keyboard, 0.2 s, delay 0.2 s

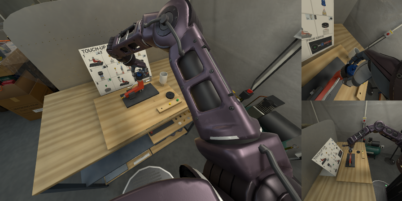R -65 349 477, 0 100 -1, 79 0 62, 44, tips 12 11 105, 20 67 105, 5 68 105, -8 33 53, -18 33 48. Base. Camera 1380, 0 77 64, 100 0 0

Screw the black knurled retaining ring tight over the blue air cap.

> a1 q21 x1
